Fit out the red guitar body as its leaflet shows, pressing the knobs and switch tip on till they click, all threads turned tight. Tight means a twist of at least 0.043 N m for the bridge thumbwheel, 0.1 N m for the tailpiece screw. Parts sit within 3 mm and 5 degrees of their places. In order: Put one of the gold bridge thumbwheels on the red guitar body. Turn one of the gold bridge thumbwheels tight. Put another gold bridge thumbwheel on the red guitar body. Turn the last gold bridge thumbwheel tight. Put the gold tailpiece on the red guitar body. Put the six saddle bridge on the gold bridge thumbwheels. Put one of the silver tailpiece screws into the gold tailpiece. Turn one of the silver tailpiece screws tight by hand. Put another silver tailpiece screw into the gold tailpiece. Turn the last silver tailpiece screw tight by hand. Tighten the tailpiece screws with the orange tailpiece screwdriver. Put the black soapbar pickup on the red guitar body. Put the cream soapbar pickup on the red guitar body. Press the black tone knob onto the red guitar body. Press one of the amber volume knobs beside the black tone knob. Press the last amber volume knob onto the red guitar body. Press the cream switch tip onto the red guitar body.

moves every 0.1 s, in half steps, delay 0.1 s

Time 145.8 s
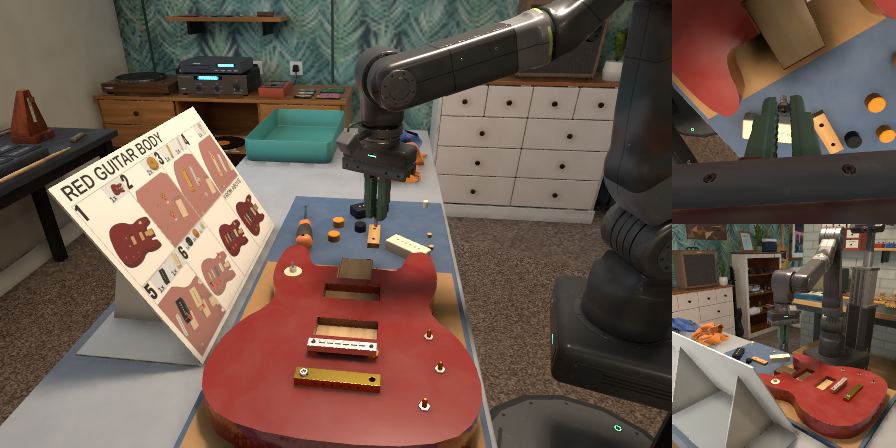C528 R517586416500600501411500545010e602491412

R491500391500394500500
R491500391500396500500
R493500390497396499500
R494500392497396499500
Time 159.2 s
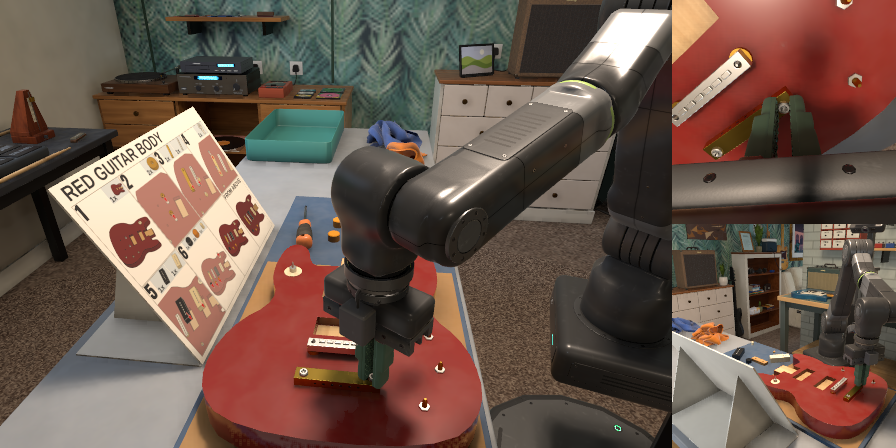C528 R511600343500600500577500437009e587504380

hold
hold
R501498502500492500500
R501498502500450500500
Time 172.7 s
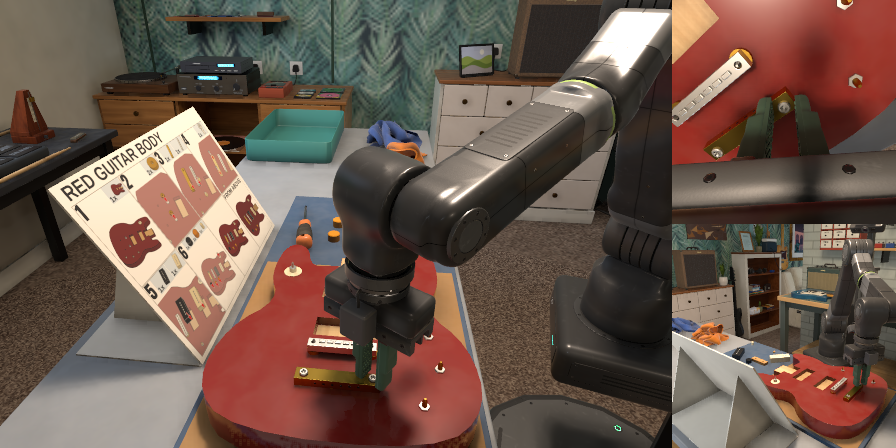C528 R511600343500600500577500437018e588504380

hold
R501500502500472500500
R501500502500426500500
R503498501500394500500
R503498501500384500500
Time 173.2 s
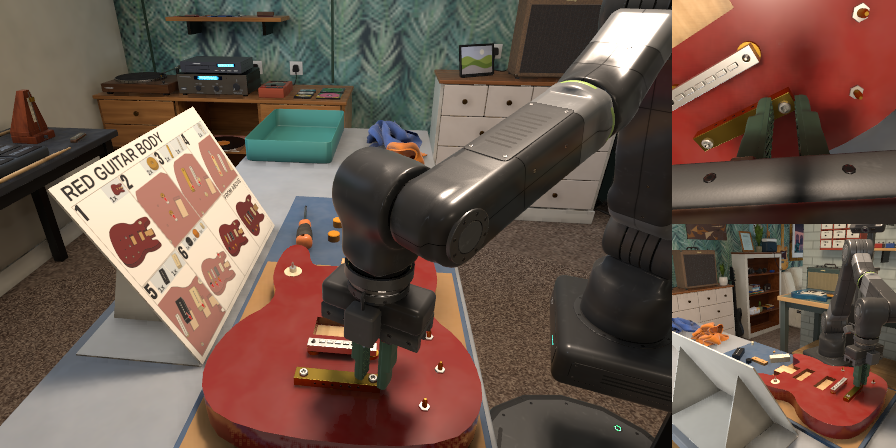C528 R511601343500600500591500459018e588504380

R503498501500382500500
R501498502500382500500
R500498500500384500500
R502498499500384500500
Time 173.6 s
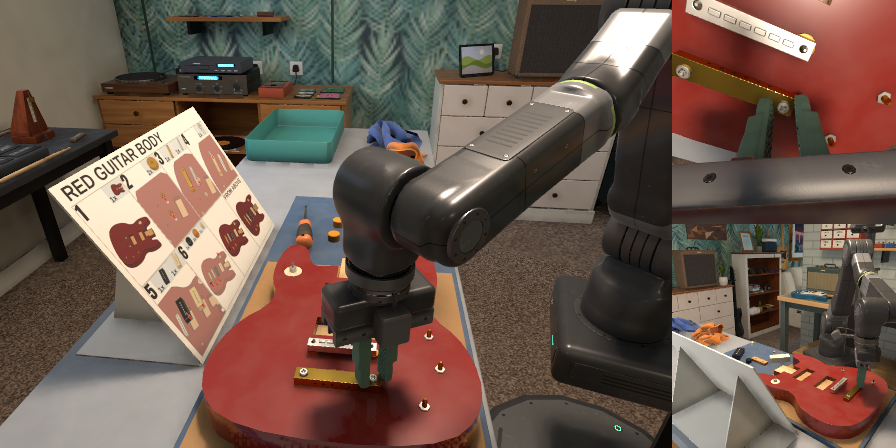C528 R511600343500600500589500545018e588504380

R503500501500382500500
R503498501500382500500
R501498502502382499500
R501498502500382500500
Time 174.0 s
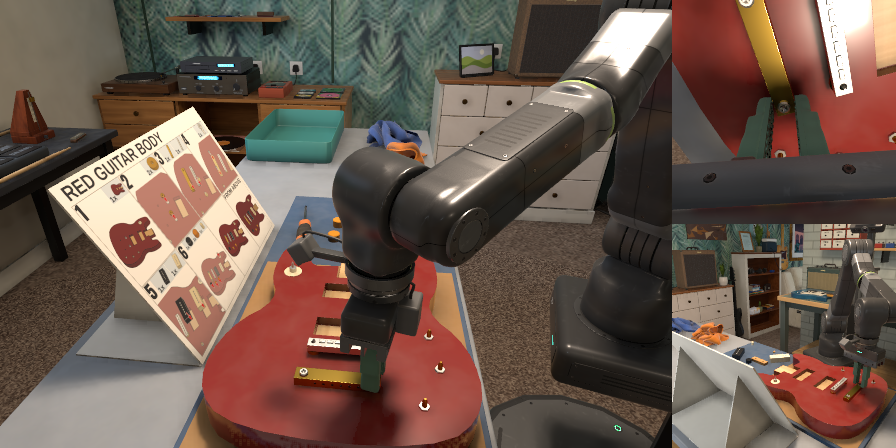C528 R511600343500600500521500598018e588504380

R503500501500384500500
R503498501500384500500
R503498501500382500500
R501498502500382500500
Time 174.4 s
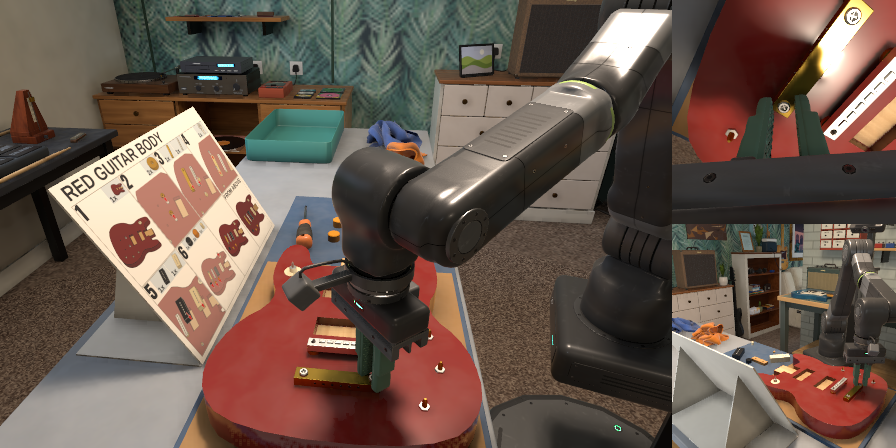C528 R511601343500600500437500578018e587504380

R501498502500382500500
R503498501500382500500
R503498501500384500500
R503498501500384500500
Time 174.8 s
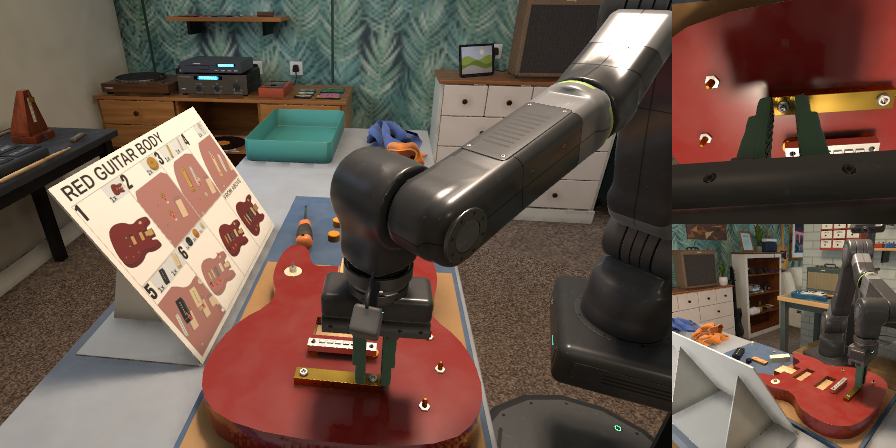C528 R511600343500600500400500499018e587504380

R501500502500382500500
R501500502500382500500
R500498500498410501482
R502498499498456501500
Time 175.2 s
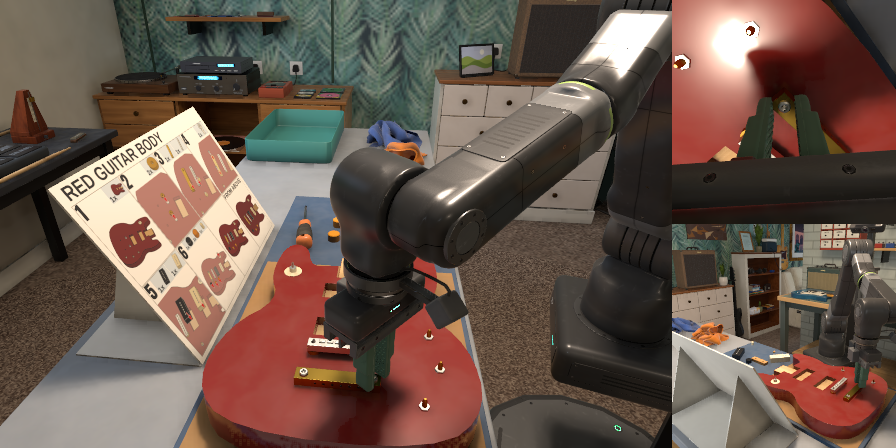C528 R511601343500600501438501422018e587505380

R503498501
hold
hold
hold
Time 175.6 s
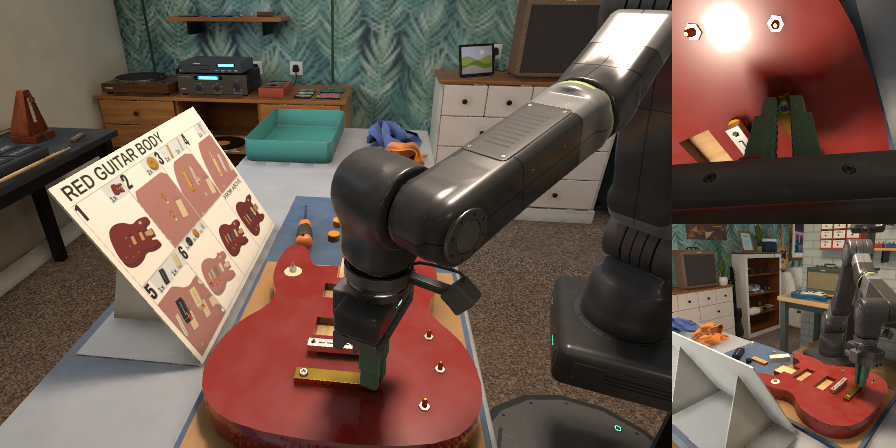C528 R511601343500600500454500411009e587505380

R501498502501526502500
R501498502501572502500
R503498501500604500500
R503498501500614500500
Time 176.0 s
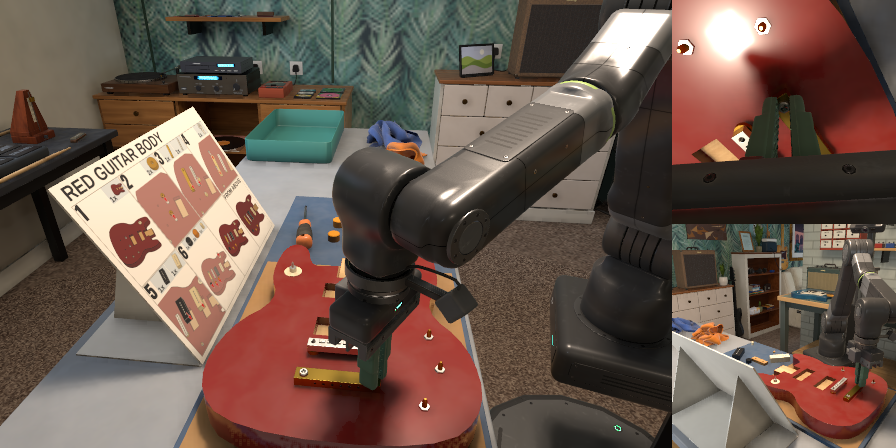C528 R511601343500600500433500426009e588504380

R503498501500614500500
R503498501500614500500
R501498502500616500500
R501498502500616500500
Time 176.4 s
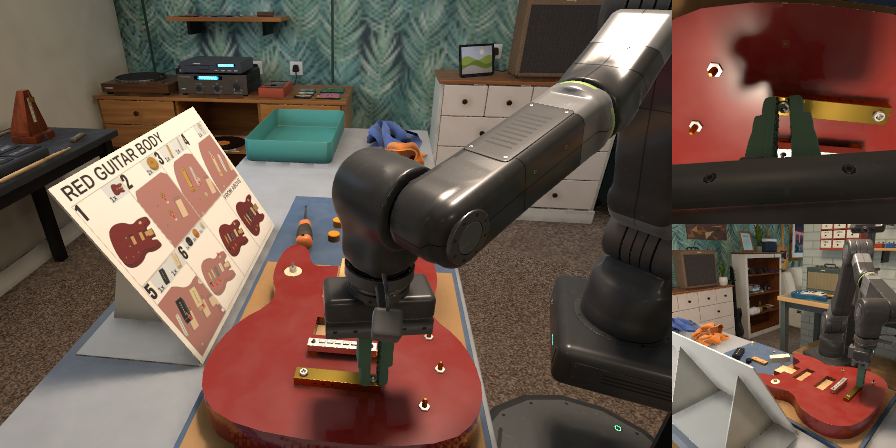C528 R511601343500600500400500503009e588504380

R503498501498614501500
R503498501498614501500
R503498501500614500500
R503498501500614500500
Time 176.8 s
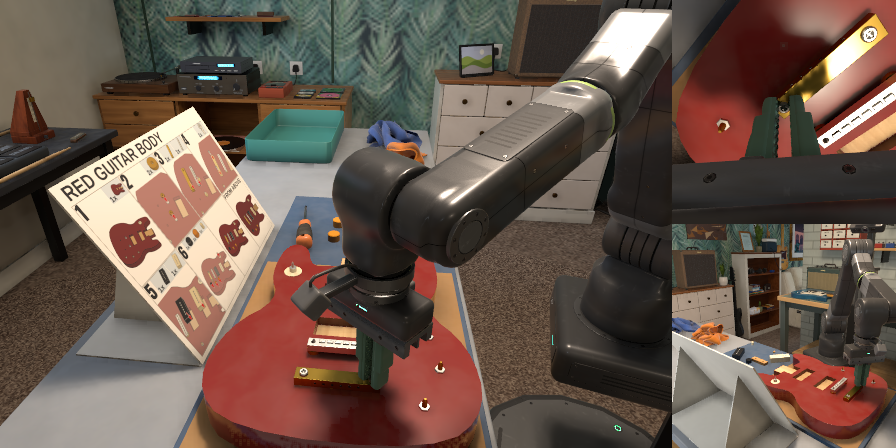C528 R511601343500600500438500579009e588504380

R503498501500614500500
R503498501500614500500
R503498501500614500500
R503498501500614500500
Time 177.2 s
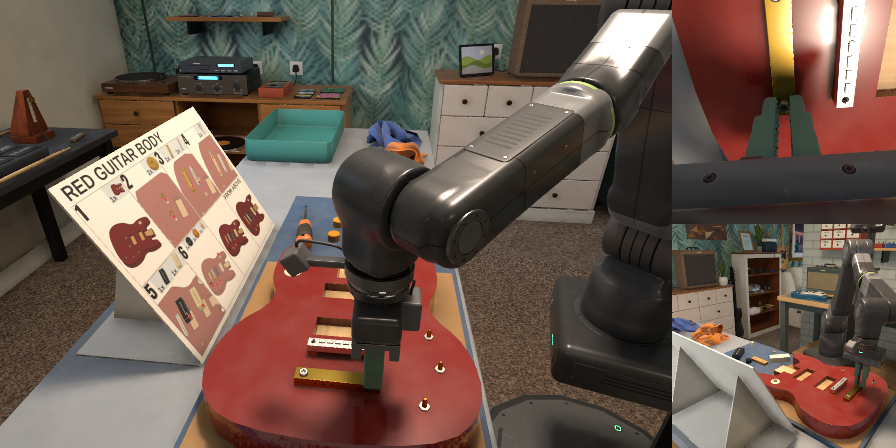C528 R511601343500600500520500598009e588504380

R503498501500616500500
R503498501500616500500
R503498501498614501500
R501498502498614501500
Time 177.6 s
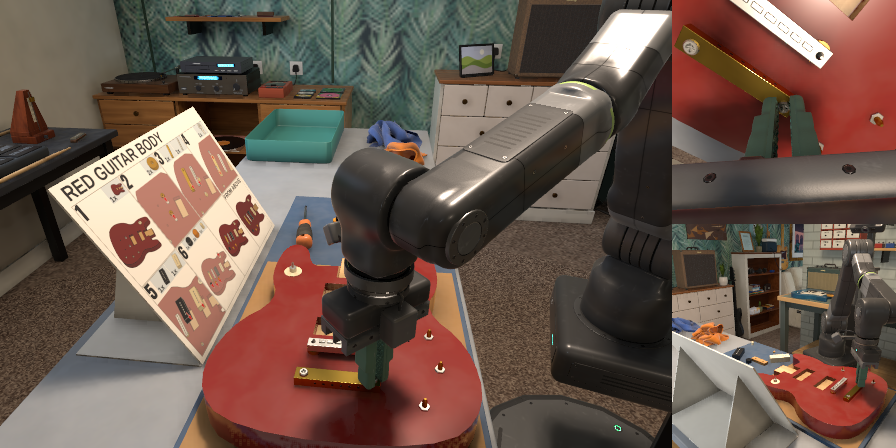C528 R511601343500600500588500547010e587505380

R501498502500616500500
R503498501500616500500
R503498501501596502500
R501498502500562500500
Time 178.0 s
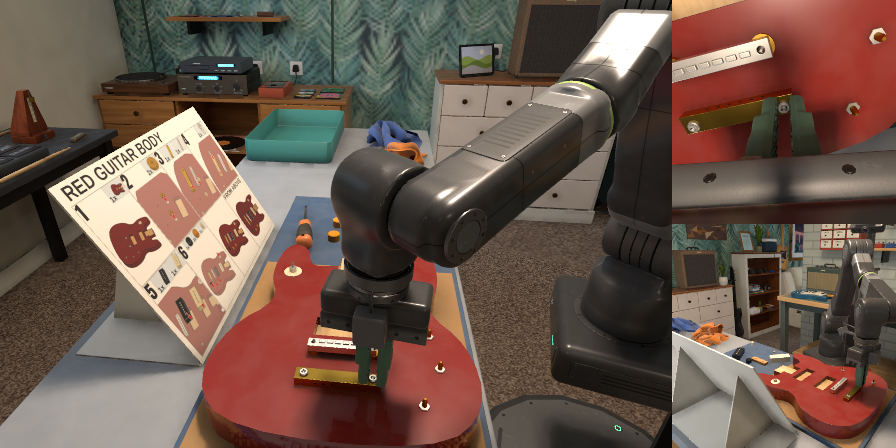C528 R511601343500600500593500463009e587504380

R503498501500532500500
R503498501500512500500
hold
R503498501500500500500
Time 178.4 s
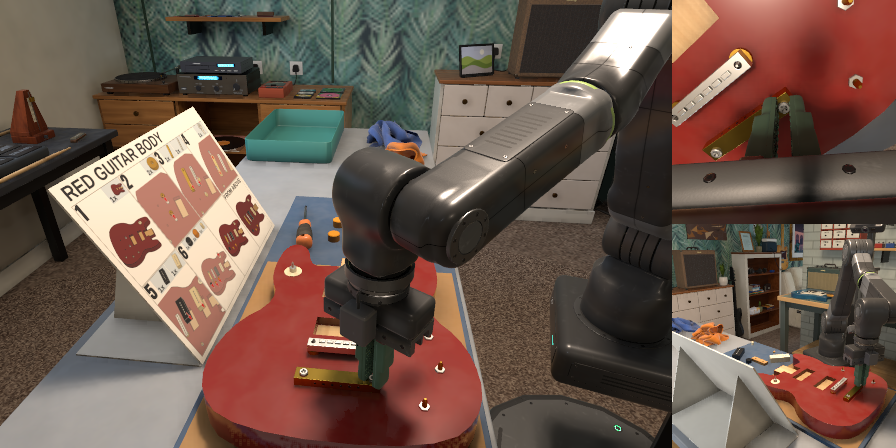C528 R511601343500600500578500437009e588504380

hold
hold
R501498502500500500510
R501498502500500500509
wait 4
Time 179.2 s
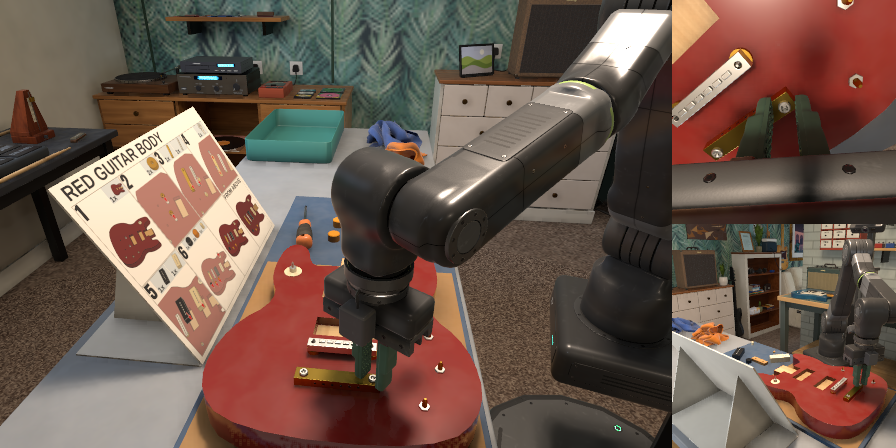C528 R511601343500600500577500437018e587504380

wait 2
R503484501
R502468506500498500503
R495454529504494499500
R487452558507490495506
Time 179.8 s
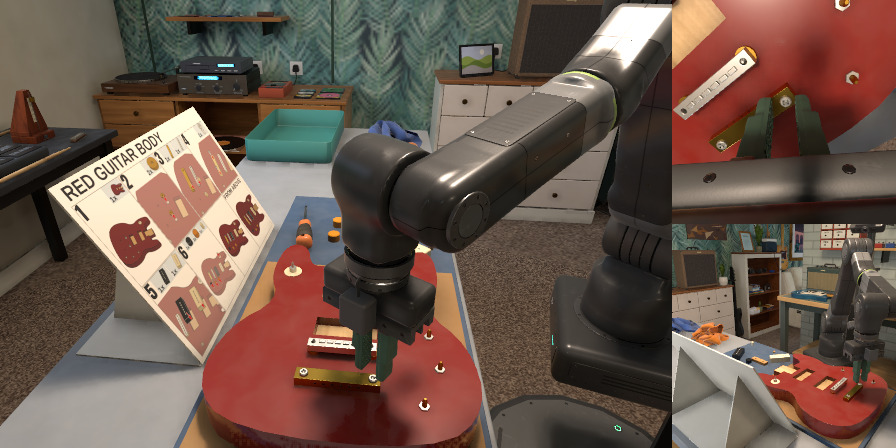C528 R511596344500600501578500438018e588504381

R476466589510484492500
R472482612515478488503
R471492621518478490500
R471498621518478491504
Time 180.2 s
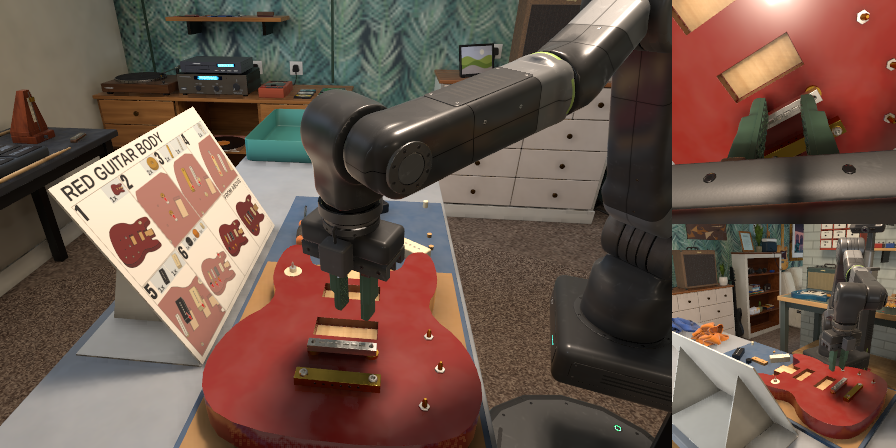C528 R505590365506599510586500449027e586503387

R473498620516476492500
R471498621518476491504
R471500623519478493500
R471500621519478493503
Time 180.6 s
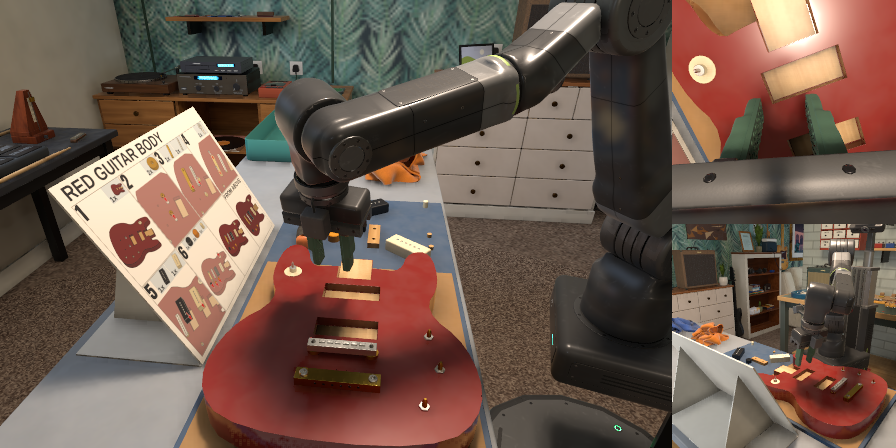C528 R498590391509597524593500464035e580504393

R471498623520476495500
R471498621520476497504
R473500620520476497500
R472502618518478498503
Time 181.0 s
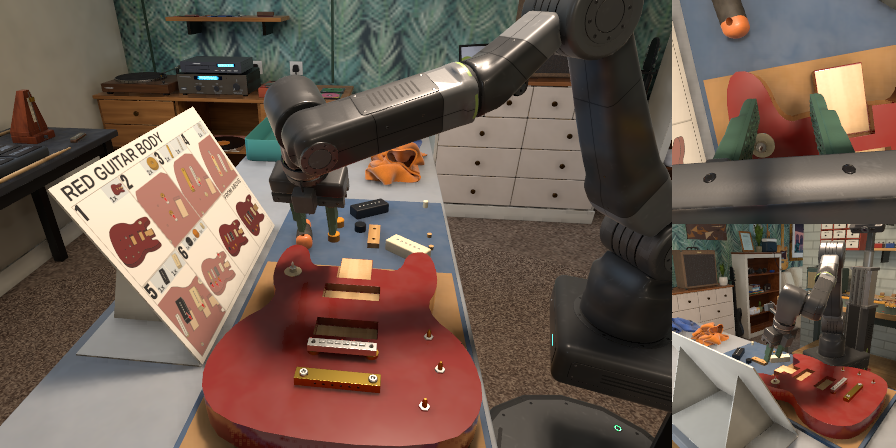C528 R491590418507592538598500481042e575506400

R474506613516480498500
R475512604517480500500
R480528594515482501500
R483542583513486502503
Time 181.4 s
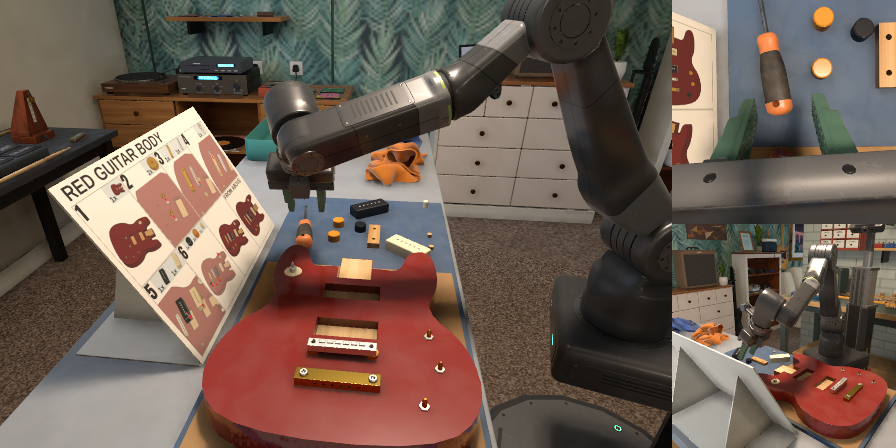C528 R485592442502587550600500496045e570508408

R489548563509490501500
R494550542504494501500
R498540524503496501500
R500526513
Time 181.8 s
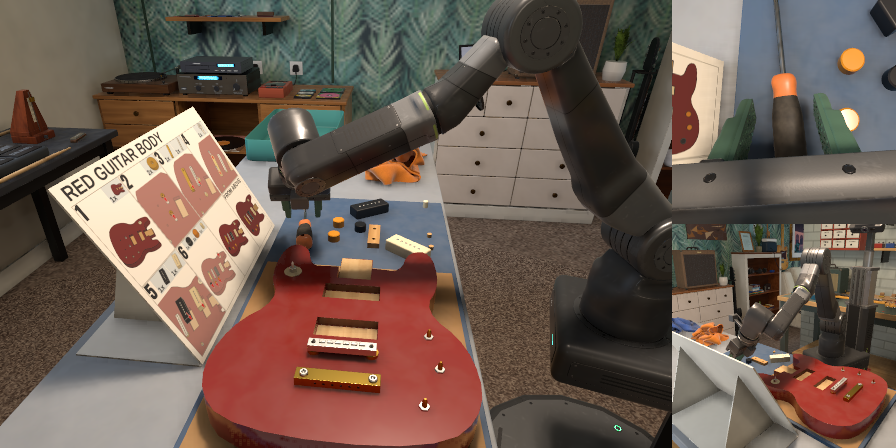C528 R483603454499584555600499503048e565512413

R501510504
hold
R502498499
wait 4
R502498499
hold
hold
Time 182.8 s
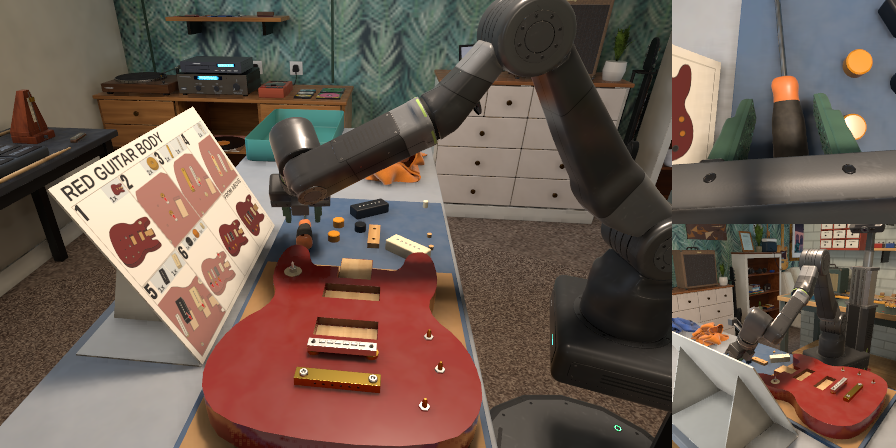C528 R483605455498583555600500503048e564513413

hold
R505510507
R505520513500498500500
R504526518
R503526516501498502500
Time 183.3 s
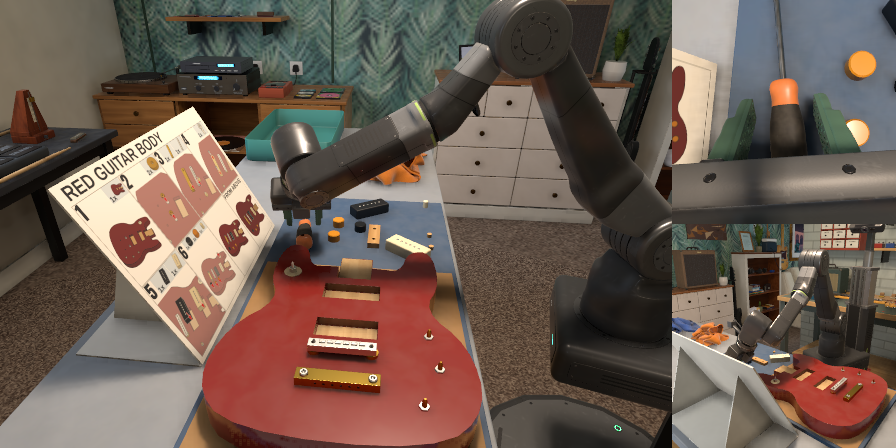C528 R483608456498583555600500504048e563514414

R503522514
R501516510
R502508506
hold
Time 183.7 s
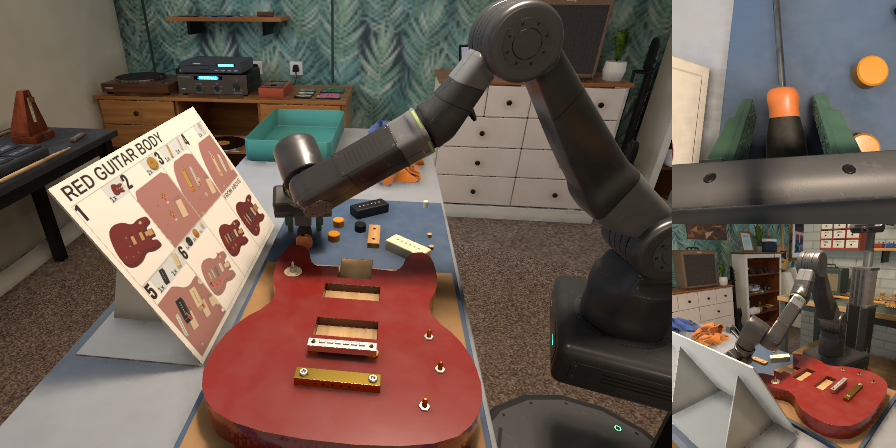C528 R483613459497583555600500505048e562516415

hold
R502498499500500500460
R503498501500500500460
R503498501500500500460
hold
R502498499500500500472
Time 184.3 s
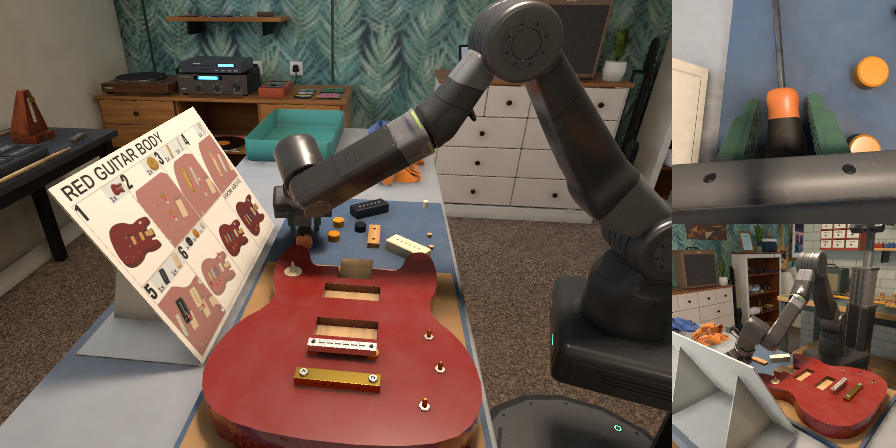C528 R483613459497583555600500505028e562516415

hold
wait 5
R503484501
R502466499
R502440495498500501500
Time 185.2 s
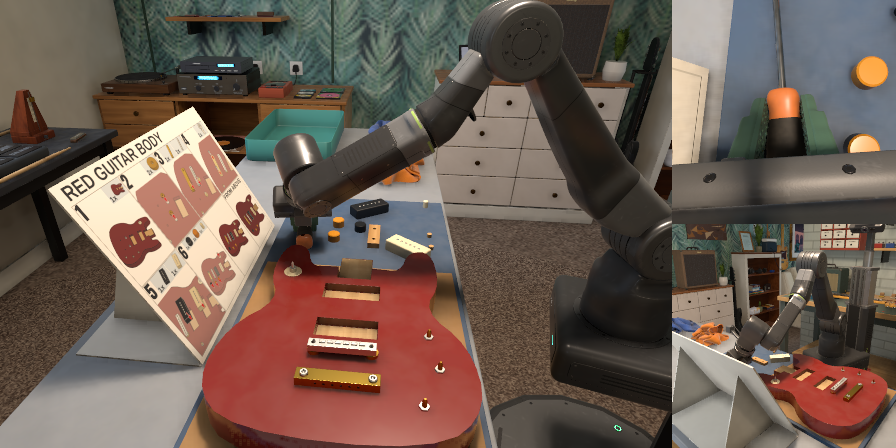C528 R483612459497583555600500505027e562515415

R504420486496500499500
R506408464489498500500
R508408438480496498500
R512418415471496497500
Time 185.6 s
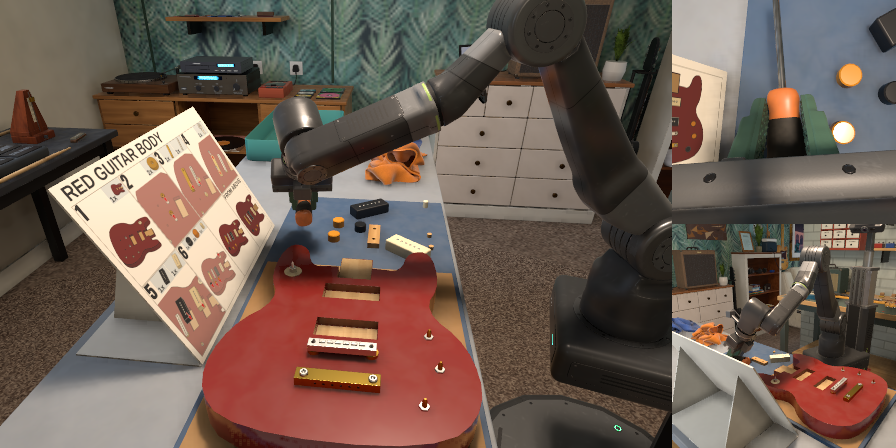C528 R483596455497586552600500505027e569509414

R513434400467496497500
R513450393465494497500
R513460393463494496500
R514466395462494494500
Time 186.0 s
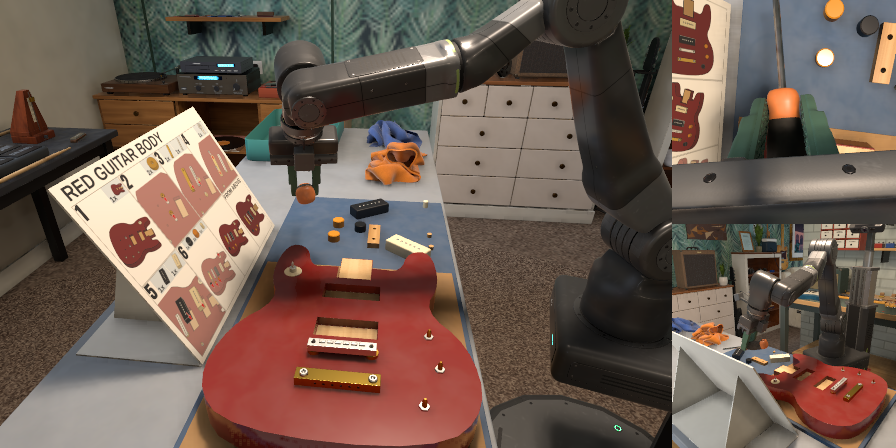C528 R486581434497595531600501509027e577503410

R513466398462494494500
R511468399463494496500
R511468400463496496500
R510470403462496494500
